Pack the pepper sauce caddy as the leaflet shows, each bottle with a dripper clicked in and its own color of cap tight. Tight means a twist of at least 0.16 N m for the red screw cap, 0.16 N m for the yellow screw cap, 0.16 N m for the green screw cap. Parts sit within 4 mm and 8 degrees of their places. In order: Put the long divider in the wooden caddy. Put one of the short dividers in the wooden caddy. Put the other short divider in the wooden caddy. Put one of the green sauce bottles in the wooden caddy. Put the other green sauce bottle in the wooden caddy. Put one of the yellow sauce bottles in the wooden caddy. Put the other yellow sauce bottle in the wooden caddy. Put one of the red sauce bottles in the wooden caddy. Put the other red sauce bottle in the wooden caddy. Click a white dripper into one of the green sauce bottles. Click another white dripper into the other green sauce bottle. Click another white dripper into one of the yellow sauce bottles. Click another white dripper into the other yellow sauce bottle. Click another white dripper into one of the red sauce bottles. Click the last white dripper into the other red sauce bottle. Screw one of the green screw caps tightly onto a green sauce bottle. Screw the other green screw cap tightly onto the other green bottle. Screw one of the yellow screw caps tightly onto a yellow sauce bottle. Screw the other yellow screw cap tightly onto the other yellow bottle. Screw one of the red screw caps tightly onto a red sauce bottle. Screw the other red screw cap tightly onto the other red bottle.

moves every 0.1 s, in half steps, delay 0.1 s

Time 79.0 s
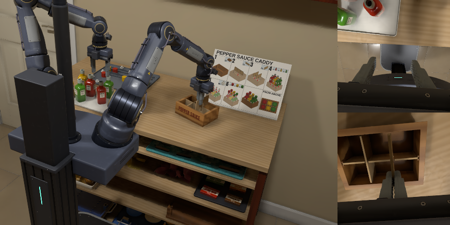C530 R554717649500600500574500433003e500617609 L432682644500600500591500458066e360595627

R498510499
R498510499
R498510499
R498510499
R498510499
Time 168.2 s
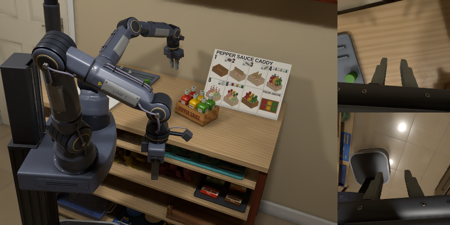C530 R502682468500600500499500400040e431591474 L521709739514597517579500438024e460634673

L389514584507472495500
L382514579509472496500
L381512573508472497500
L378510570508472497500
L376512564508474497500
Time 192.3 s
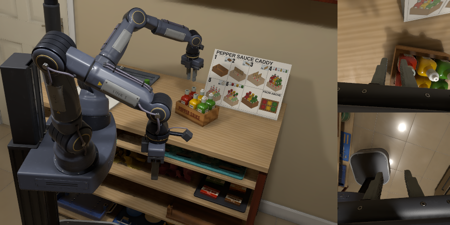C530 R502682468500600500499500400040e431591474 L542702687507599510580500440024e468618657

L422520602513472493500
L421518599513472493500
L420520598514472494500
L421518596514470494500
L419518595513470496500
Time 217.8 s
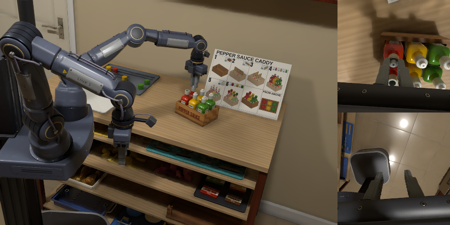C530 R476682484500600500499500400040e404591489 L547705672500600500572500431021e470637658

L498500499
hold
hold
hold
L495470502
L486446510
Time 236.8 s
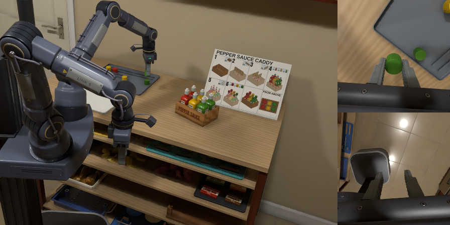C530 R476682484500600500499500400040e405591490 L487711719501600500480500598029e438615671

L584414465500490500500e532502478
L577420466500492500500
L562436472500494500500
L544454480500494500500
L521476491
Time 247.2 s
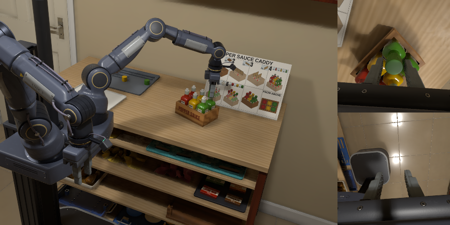C530 R449682459500600500462500408040e385591490 L568706653500600500509500400039e492626649

L497498501500388500500
L498498499500386500500
L498498499500388500500
L498496499500386500500
L498496499501386498500
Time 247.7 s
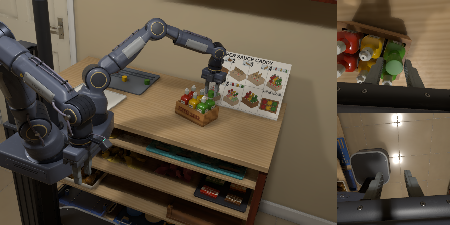C530 R449682459500600500462500408040e385591490 L568706653500600500589500454039e493624645

L498498499501386498500e504496488
L498498499501386498500
L497500501498388499500
L498498499500386500500
L497498501500386500500
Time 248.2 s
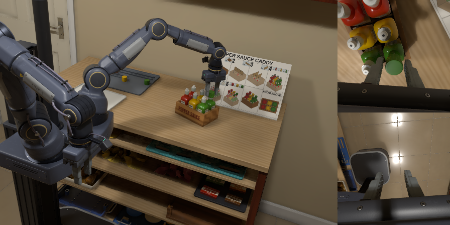C530 R449682459500600500462500408040e385591490 L568706653500600500587500550039e494623641

L498498499500386500461
L499498502501390498500
L499498502501396498500e505496487
L497498501500430500500
L497498501500470500500
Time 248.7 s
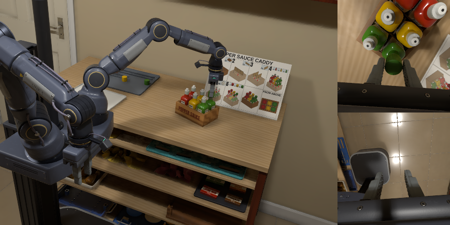C530 R449682458500600500462500408040e385591490 L568706653500600500508500600030e495621637

hold
hold
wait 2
L497498501500546500500
L496498498500590500500
L498498499500612500500
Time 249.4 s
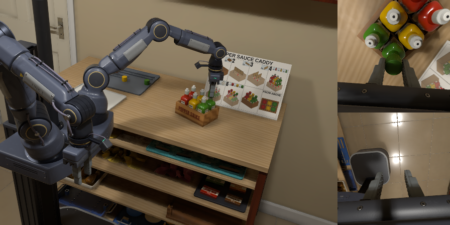C530 R449682458500600500462500408040e385591490 L568706654500600500513500599030e495621637

L496498498500612500500
L498498499499614502500e495510522
L496498498499612502500
L496498498499614502500
L496498498500612500500
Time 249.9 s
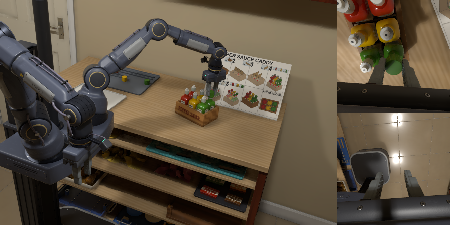C530 R449682459500600500462500408040e385591490 L568706653500600500591500541030e494623642

L496498498500614500500
L496498500499612502500
L496500500499612502500
L496500500500614500500e495512522
L496498500500612500500
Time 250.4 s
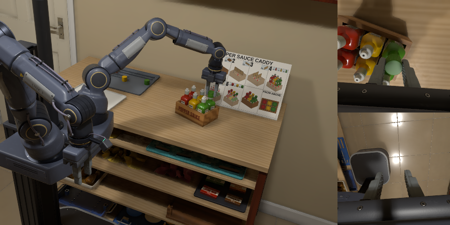C530 R449682459500600500462500408040e385591490 L568706653500600500583500445030e493624645

L497498501500612500500
L497498501500616500500
L497498501502616501500
L498498499502614501500
L497498501500612500500
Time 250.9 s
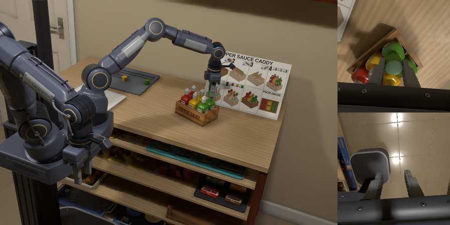C530 R449682459500600500462500408040e385591490 L567706654500600500497500400030e492626650

L497498501500612500500e497514519
L497498501500614500500
L498498499500614500500
L498498499500614500500
L498498499501612498500
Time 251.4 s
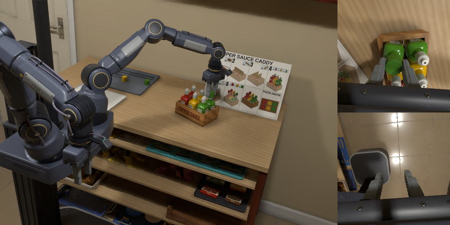C530 R449682459500600500462500408040e385591490 L567706654500600499414499449030e491629654

L500498500501614498500
L500498500500612500500e499516515
L500498500500612500500
L500498500500612500500
L498498499499612497500
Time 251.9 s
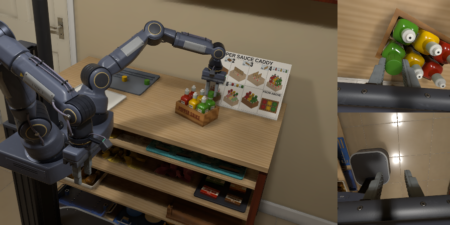C530 R449682459500600500462500408040e385590490 L568706654499600500411499546030e491633657

L498498499499612497500
L498498499500606500500e498516512
L500498500500568500500
L498498499500528500500
L498498499
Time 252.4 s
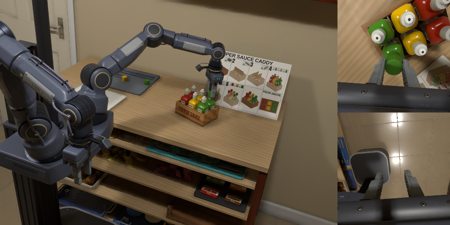C530 R449682459500600500462500408040e385591490 L568706654499600500479500598030e491636660

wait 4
L499498497
hold
hold
L498498499498500499510
L498498499498500499509
hold
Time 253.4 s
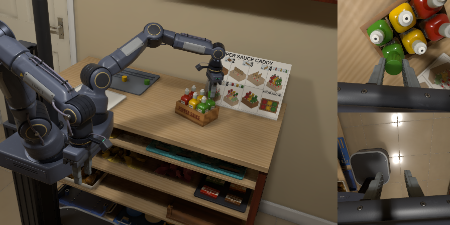C530 R449682459500600500462500408040e385590490 L568706654499600500481500598030e491636660

hold
L498498499
hold
L498498499501476498500
L497498501501432498500
L496498500500400500500
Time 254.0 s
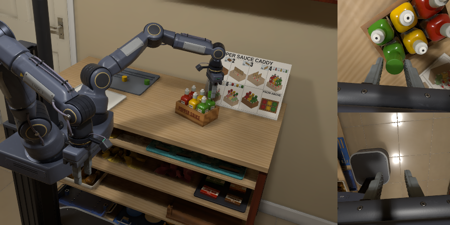C530 R449682459500600500462500408040e385591490 L568706653500600500476500597039e491635660

L496498500500390500500
L498496499500386500500
L497496501500384500500e503492490
L498498499500384500500
L496498500500388500500
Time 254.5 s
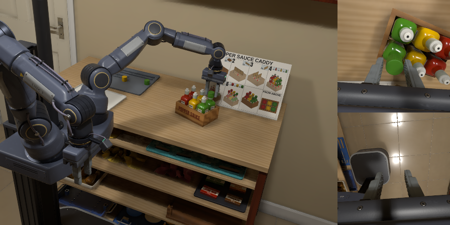C530 R449682459500600500462500408040e385591490 L568706653500600500407500536039e491632657

L496498498501388498500
L496498500501388498500
L496498500500388500500e503494490
L498498499500386500500
L498498499500388500500
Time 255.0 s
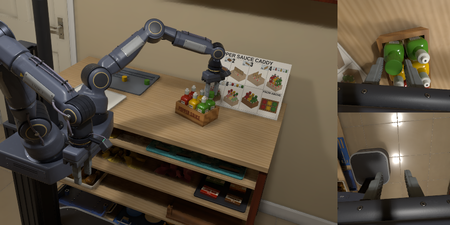C530 R449682459500600500462500408040e385591490 L568706654500600500420500440039e491629653

L498496499500386500500
L496496498500386500500
L496498498500386500500
L496498498501386498500
L498498499501388498500e503494490
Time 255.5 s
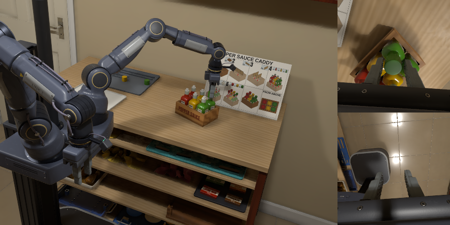C530 R449682459500600500462500408040e385591490 L568706653500600500507500400039e492626649

L498498499500388500500
L498500499498388499500
L498498499500386500500
L498496499500386500500
L498498499501386498500
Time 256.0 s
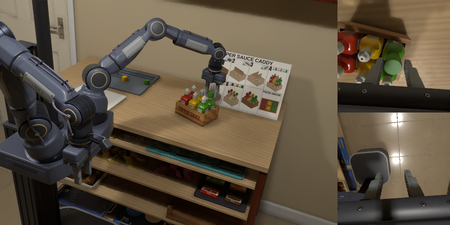C530 R449682459500600500462500408040e385591490 L568706653500600500588500453039e493624646

L497498501501386498500
L497498501500388500500e505498487
L500496500500384500500
L498498499500384500500
L498498499501388498500
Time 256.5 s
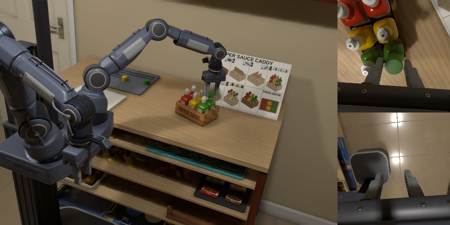C530 R449682459500600500462500408040e385591490 L568706653499600500586501550039e494623641

L497498501501388498461
L497498501501388498500
L497498501500410500500e505500491
L498498499500454500500
L499498502500488500500
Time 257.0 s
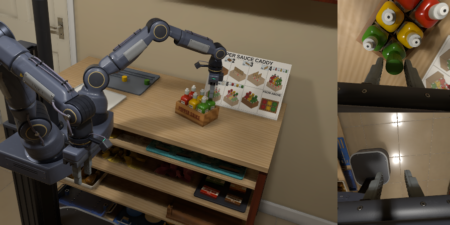C530 R449682458500600500462500408040e385591490 L568706653500600500509500600033e496622636

L498498499
hold
hold
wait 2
L498498499500546500500
L498498499500592500500
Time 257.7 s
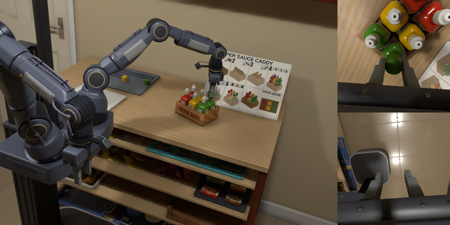C530 R449682459500600500462500408040e385591490 L568706653500600500506500600029e496622637

L496498498500614500500
L496498498498616499500
L497498501498616499500
L498498499500616500500
L498498499500616500500e495508522
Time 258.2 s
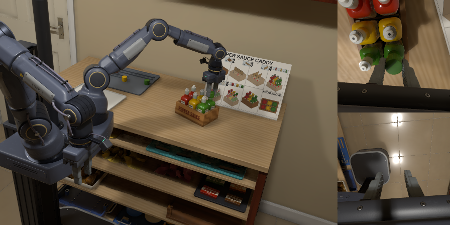C530 R449682459500600500462500408040e385591490 L568706653500600500588500548029e495622640

L498498499500616500500
L497498501498618499500
L498498499498618499500
L498498499500616500500
L498498499500616500500
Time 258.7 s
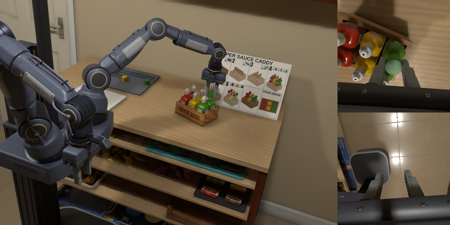C530 R449682459500600500462500408040e385590490 L568707653499600500586501449029e493624645

L498498499498618499500e493512521
L498498499498614499500
L498498499498614499500
L498498499500618500500
L498498499500618500500
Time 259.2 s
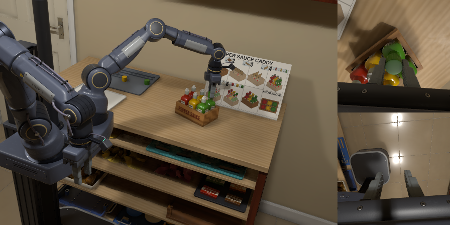C530 R449682459500600500462500408040e385591490 L567707654500600500500500400029e492626649

L498498499498616499500e497514519
L498498499498616499500
L498498499500616500500
L499498497500616500500
L498498499499618502500
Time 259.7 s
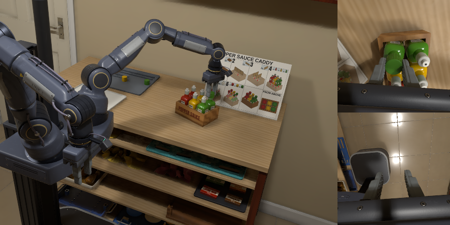C530 R449682459500600500462500408040e385591490 L568707654500600501414500449029e491629653

L498500499499616502500e500518518
L498500499498616499500
L498500499498614499500
L498500499500616500500
L499498497500616500500
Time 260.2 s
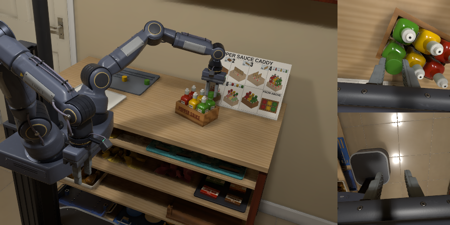C530 R449682459500600500462500408040e385590490 L568707654500600500412500548029e491632657

L499498497500612500500e500518513
L498498499500598500500
L498498499500578500500
L498498499500544500500
L498498499501518498500
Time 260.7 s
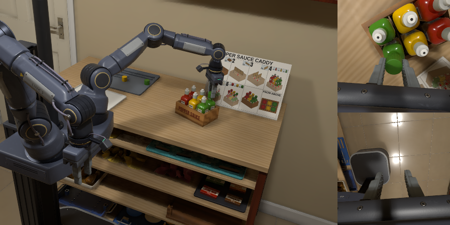C530 R449682459500600500462500408040e385591490 L568707653499600500478500598029e491636659

hold
hold
L498498499500500500510
hold
hold
hold
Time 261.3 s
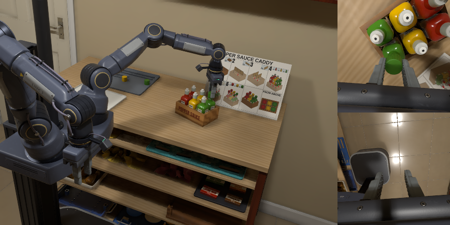C530 R449682459500600500462500408040e385591490 L568707653499600500482500598029e491636659

hold
L497498501
L497498501499492497500
L497498501499456497500
L497498501500414500500
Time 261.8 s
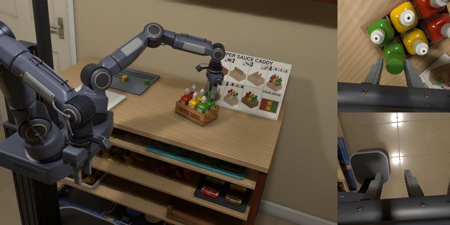C530 R449682459500600500462500408040e385591490 L568707653500600500477500597039e491636660

L496498498500394500500
L498498499500388500500
L496496500500390500500e502492492
L496498500500388500500
L496498500500388500500
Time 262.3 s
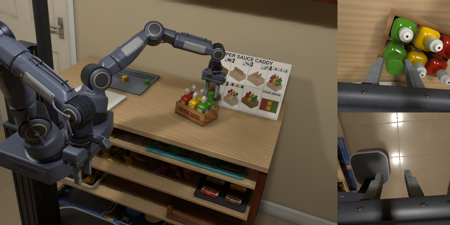C530 R449682459500600500462500408040e385591490 L568707653500600500408500538039e491633657

L498498499500390500500
L498498499500390500500
L496498498500388500461
L496496500501388498500e502492492
L498496499501396498500
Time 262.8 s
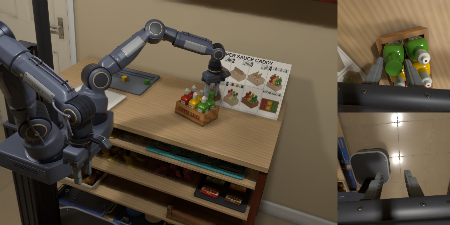C530 R449682459500600500462500408040e385591490 L568707654500600500418500443039e491630654

L497498501500434500500
hold
L496498498500496500500
hold
hold
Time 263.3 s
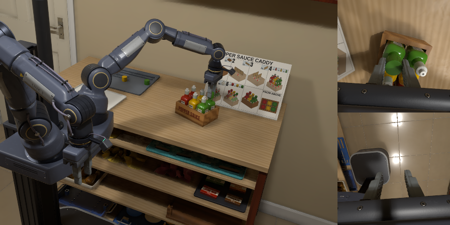C530 R449682459500600500462500408040e385591490 L568707654500600500446500416030e491629653

hold
L498500499499528502500
L498500499499554502500
L497500501500568500500
L497500501500570500500
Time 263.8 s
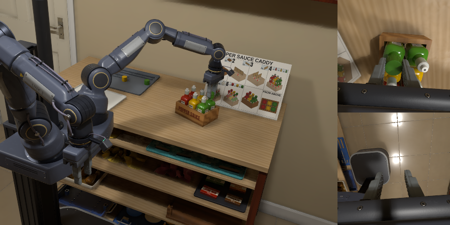C530 R449682459500600500462500408040e385591490 L568707653500600500427500431030e492629653

L497500501500570500500
L498500499500570500500
L498500499500568500500
L497500501500568500500
L497500501500568500500
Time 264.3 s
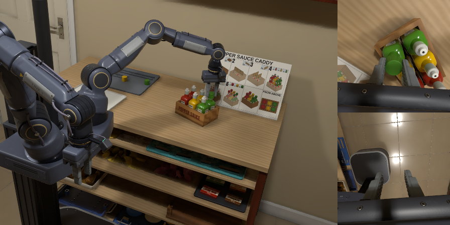C530 R449682459500600500462500408040e385591490 L568707653500600500401500486030e491631655

L500500500500566500500e501514512
L500500500500552500500
L497498501500478500500
hold
L497498501
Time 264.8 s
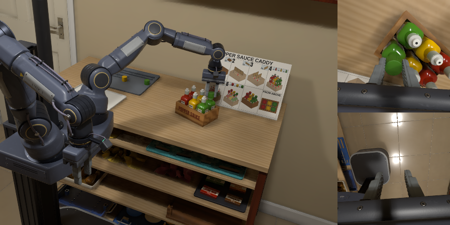C530 R449682459500600500462500408040e385591490 L568707654500600500400500508029e491632656

hold
hold
L498498499500492500500
L498498499500486500511
hold
hold
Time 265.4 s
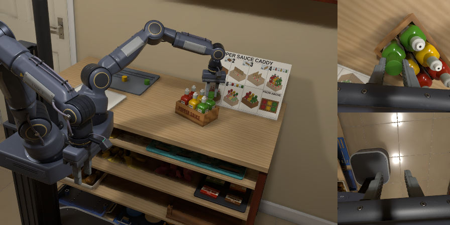C530 R449682459500600500462500408040e385591490 L568707653500600500400500500029e491631656

hold
hold
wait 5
L496498500
hold
hold
